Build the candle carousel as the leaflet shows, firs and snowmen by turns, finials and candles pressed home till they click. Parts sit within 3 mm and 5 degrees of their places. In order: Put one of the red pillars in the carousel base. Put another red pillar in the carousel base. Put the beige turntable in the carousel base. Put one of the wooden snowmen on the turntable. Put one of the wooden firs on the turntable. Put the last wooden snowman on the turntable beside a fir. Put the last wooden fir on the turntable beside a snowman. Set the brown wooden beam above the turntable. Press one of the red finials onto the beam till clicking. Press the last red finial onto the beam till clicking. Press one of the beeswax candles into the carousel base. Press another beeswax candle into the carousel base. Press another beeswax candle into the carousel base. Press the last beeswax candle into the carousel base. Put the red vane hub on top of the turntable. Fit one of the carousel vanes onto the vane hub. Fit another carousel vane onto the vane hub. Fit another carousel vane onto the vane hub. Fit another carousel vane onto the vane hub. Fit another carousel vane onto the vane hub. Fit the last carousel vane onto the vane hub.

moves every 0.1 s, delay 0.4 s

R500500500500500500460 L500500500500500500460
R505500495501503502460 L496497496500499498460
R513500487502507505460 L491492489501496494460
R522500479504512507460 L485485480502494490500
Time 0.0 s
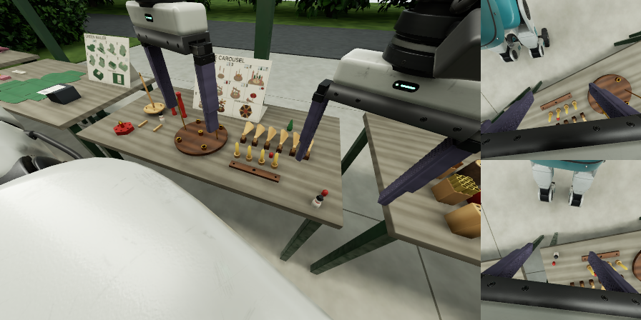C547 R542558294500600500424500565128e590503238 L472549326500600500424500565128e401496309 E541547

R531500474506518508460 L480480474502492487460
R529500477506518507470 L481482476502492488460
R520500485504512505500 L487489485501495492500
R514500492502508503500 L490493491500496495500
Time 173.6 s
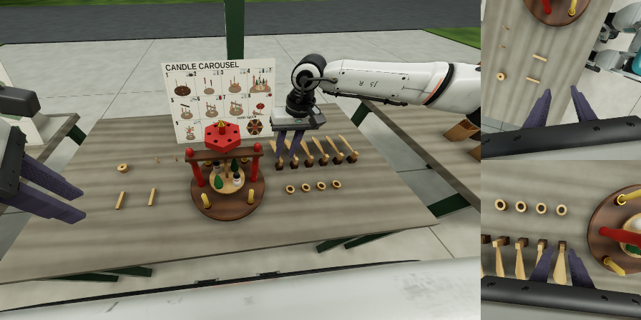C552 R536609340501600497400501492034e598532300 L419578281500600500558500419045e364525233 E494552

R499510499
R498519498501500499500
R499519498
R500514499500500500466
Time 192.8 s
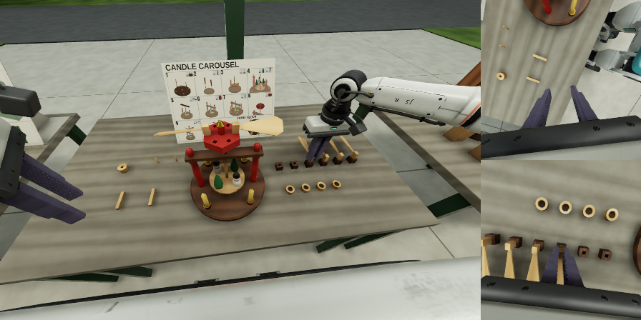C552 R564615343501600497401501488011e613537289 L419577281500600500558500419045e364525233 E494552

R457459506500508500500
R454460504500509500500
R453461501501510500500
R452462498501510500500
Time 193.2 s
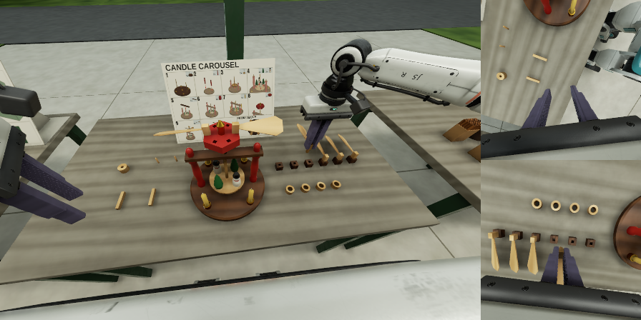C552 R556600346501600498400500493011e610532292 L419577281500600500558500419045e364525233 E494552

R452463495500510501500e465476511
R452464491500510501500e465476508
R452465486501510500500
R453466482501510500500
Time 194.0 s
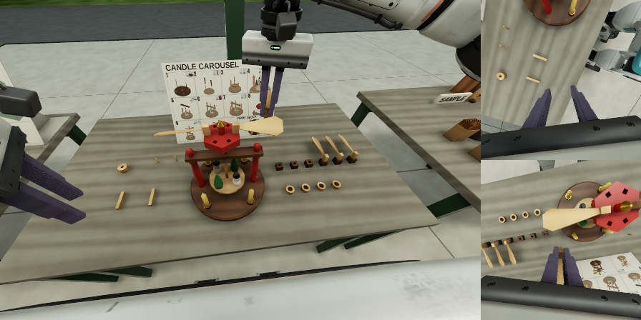C552 R514566342501600499403501524011e579514304 L419578281500600500558500419045e364525233 E494552

R480498485500505501500
R491508493500502501500
R497508498
hold
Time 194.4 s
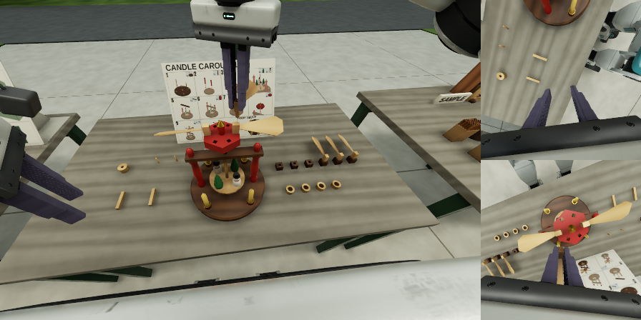C552 R496554331501600500407501538011e564506304 L419578281500600500558500419045e364525233 E494552

hold
hold
hold
R500503500
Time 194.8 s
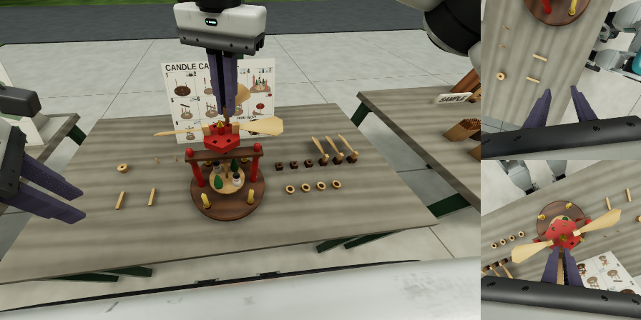C552 R491556328500600500409500541011e561506304 L419577281500600500558500419045e364525233 E494552

R500505501500500499500
R500505501
R500505500
R500506500
R500506500
R500506500
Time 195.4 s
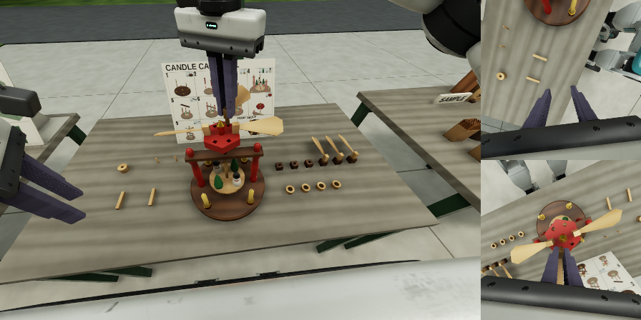C552 R491557328500600500409500541011e561506304 L419577281500600500558500419045e364525233 E494552

R500505500
R501505500
R501505500
R500505500
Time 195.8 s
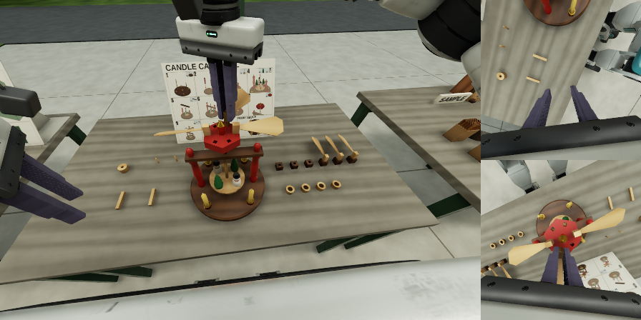C552 R491560328501600500409501541011e561507305 L419577281500600500558500419045e364525233 E494552

hold
hold
R500500500500500501510
R500500500500500501506
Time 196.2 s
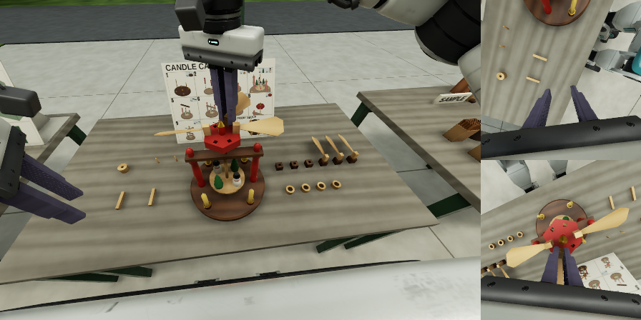C552 R492562328501600500409501541011e561508305 L419577281500600500558500419045e364525233 E494552

R500500500500500500500
hold
hold
R500490500
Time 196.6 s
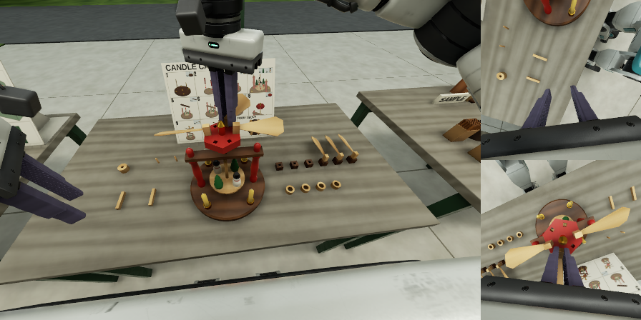C552 R492563328500600500409500541011e562509305 L419578281500600500558500419045e364525233 E494552

R501476500500500500517
R506469500500504500500
R513470502500510500500e506480491
R524479505500518500500e517477488
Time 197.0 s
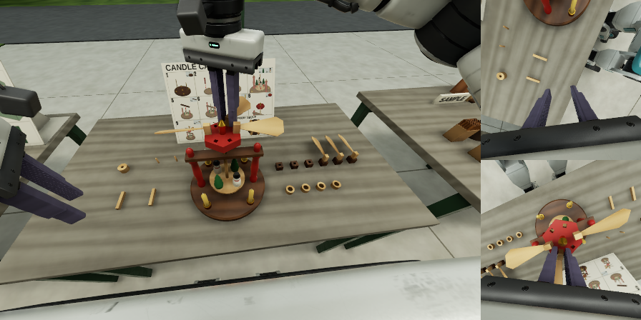C552 R492563328500600500409500541017e562509305 L419578281500600500558500419045e364525233 E494552

R535490507500525500500e528485490
R542501508499530500500
R544510508499532500500
R545516508500533499500
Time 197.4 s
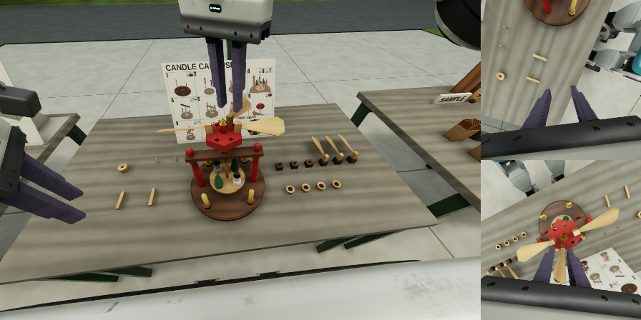C552 R494551329500600500412500547034e562502303 L419578281500600500558500419045e364525233 E494552

R545518509500533499500
R545521509499533499500
R545524508499533500500e534509489
R545525508500533500500
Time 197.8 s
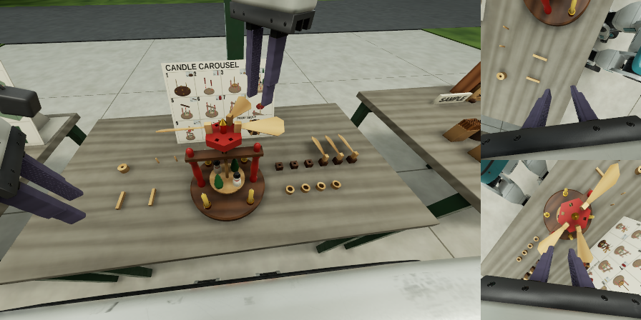C552 R512550332500600499441500580034e577500299 L419578281500600500558500419045e364525233 E494552

R545526509500533499500
R545529509499533499500
R545530509500533499500
R545530508500532499500
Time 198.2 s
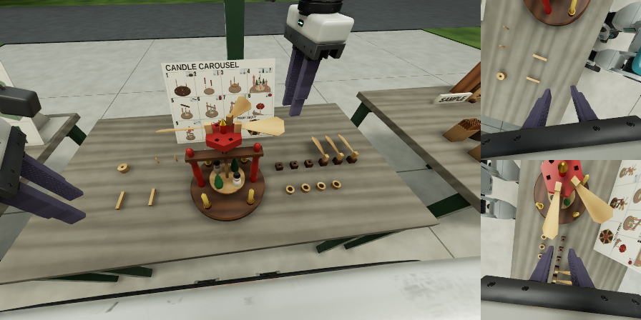C552 R532560336500600499488501599034e594504295 L419578281500600500558500419045e364525233 E494552

R544531508500532499500
R544533509500533499500
R545535509500533499500
R544536509500532499500
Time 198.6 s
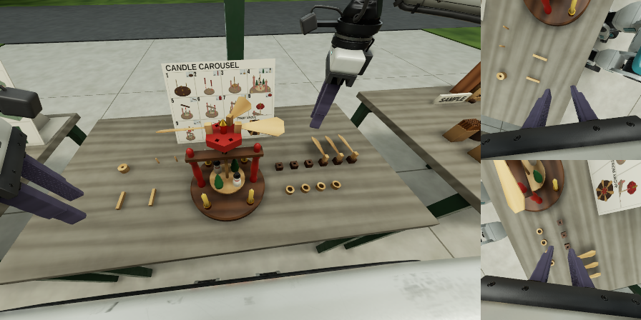C552 R552573340500600498539501592034e607511289 L419578281500600500558500419045e364525233 E494552

R542537508500531499500
R538536507500528499500
R533533507500524499500
R524528505500517499500
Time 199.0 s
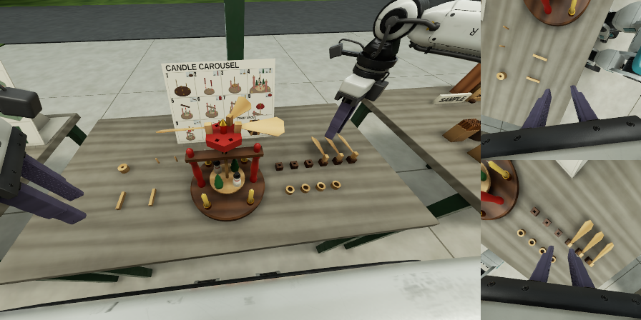C552 R572588343500600498579501561034e616519283 L419578281500600500558500419045e364525233 E494552

R515523503501510499500
R507514501501505499500
R502505500
hold
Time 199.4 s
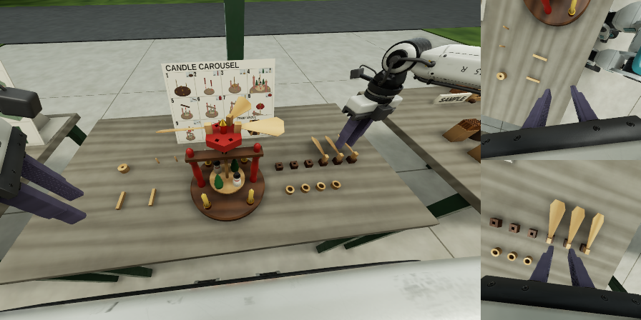C552 R590604347500600497598501522034e620525281 L419578281500600500558500419045e364525233 E494552

hold
hold
R499510500500500501500
R498520499
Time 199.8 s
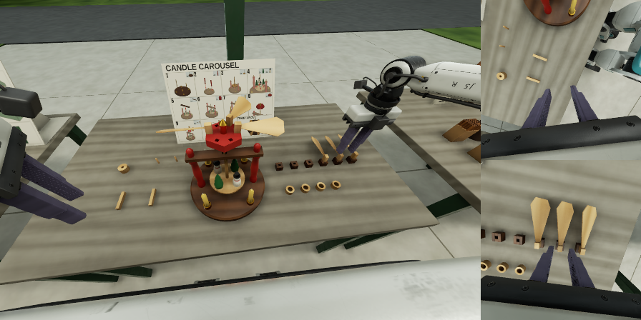C552 R594611347501600498599500512034e620528280 L419578281500600500558500419045e364525233 E494552

R499520499
R500514499500500500466e498502503
R500508500e498498502
Re499499501
R500500500
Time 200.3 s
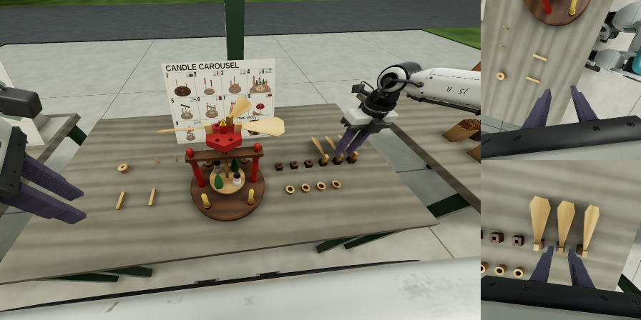C552 R593615347500600498599501512034e620529281 L419578281500600500558500419045e364525233 E494552

hold
R500500500
hold
hold
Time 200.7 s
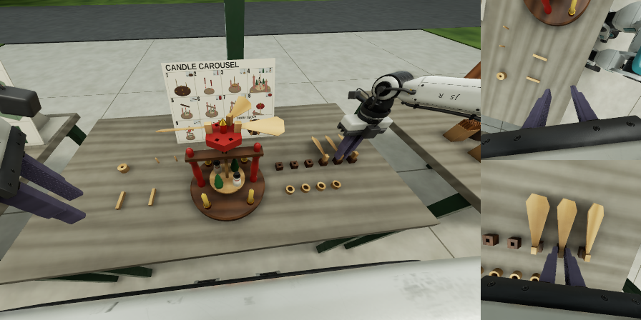C552 R593619347500600497599501512011e619529282 L419577281500600500558500419045e364525233 E494552

hold
R500489500
R500477500
R499468500500499500500
R497463499500497500500
R490455497500493500500
R482449495500488500500
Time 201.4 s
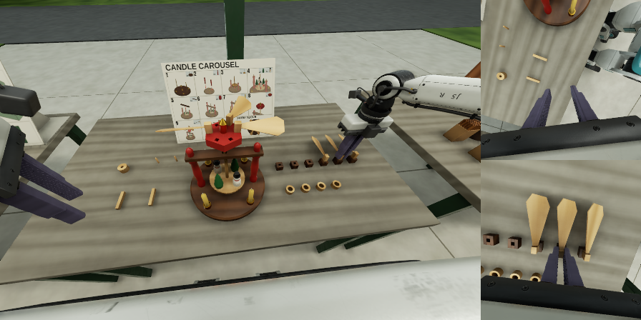C552 R593617347500600498599501512011e620529281 L419577281500600500558500419045e364525233 E494552

R474448492500482500500
R468451490500478500500e491479505
R463455489500475500500
R458458488500472500500
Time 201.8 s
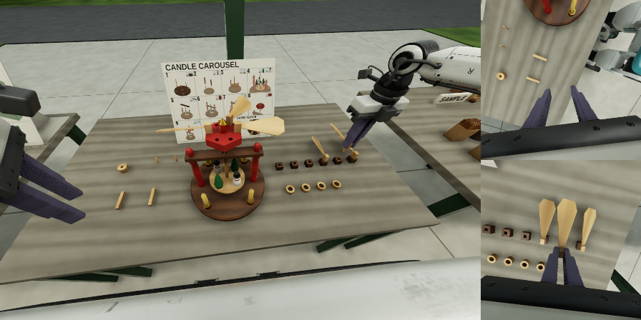C552 R591600347500600498598501517011e621524279 L419577281500600500558500419045e364525233 E494552

R455462487500469501500
R454465486500468501500
R452468486500467501500
R450471486500466501500e476481513
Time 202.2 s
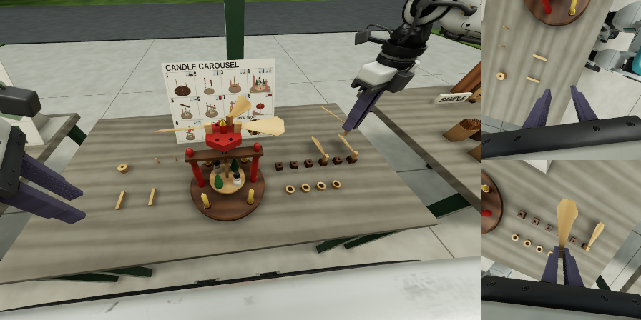C552 R577578343500600499588500548011e618516280 L419577281500600500558500419045e364525233 E494552

R450474485500465501500e474482513
R450476485500465502500e473485513
R450480485500466502500
R450482485500466502500
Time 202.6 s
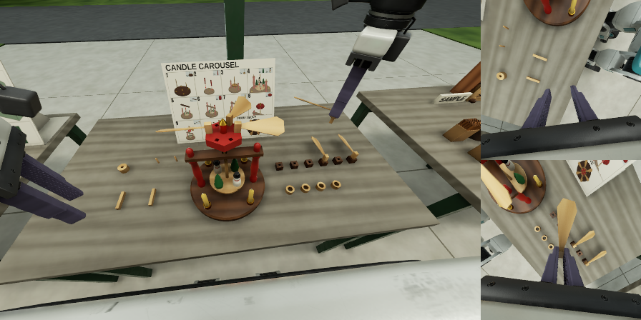C552 R557562336500600500554500584011e610508285 L419578281500600500558500419045e364525233 E494552

R450485485500466501500
R450487485499466501500
R450490485499465501500
R450493485500465502500e461495509
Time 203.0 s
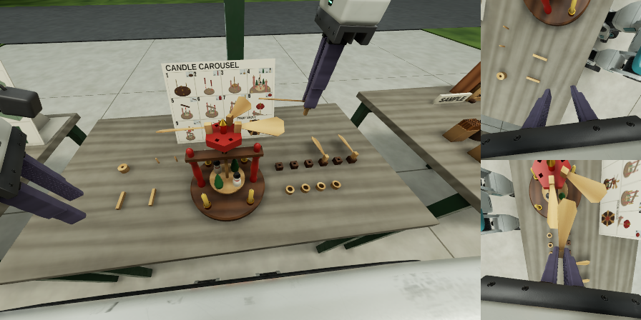C552 R534551330499600500502500600011e597501291 L419578281500600500558500419045e364525233 E494552

R451498485500466502500e460497508
R452504485499467501500e459502508
R458513487499471501500
R467521491500477501500
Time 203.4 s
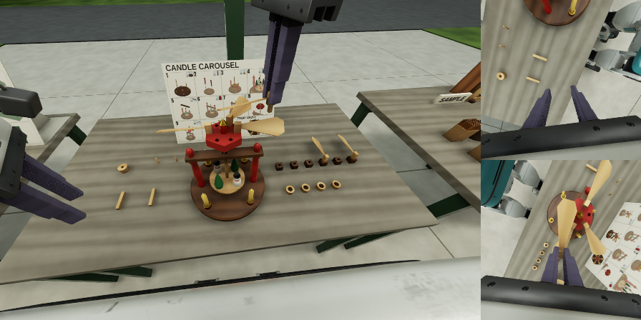C552 R512545323498600498450501587011e580498297 L419578281500600500558500419045e364525233 E494552

R481524495500486501500
R493522498500495501500
R499513499500499501500
hold
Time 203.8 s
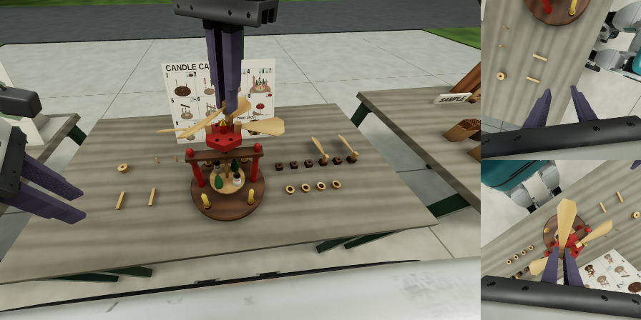C552 R491547316498600496415501552011e562499301 L419578281500600500558500419045e364525233 E494552

R500500500
hold
hold
R500501501
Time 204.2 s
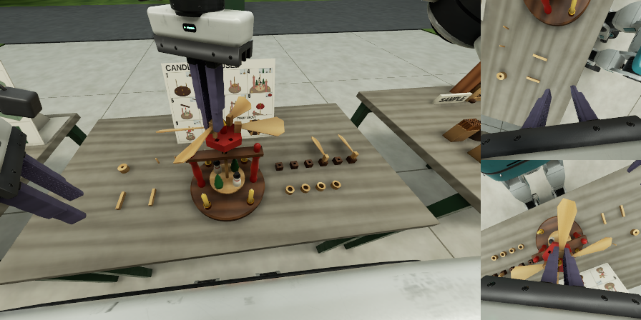C552 R486556315498600495409500541011e559503303 L419578281500600500558500419045e364525233 E494552

R501503501
R501504502
R501503502500501500500
R501504501
R500506500
R500506499
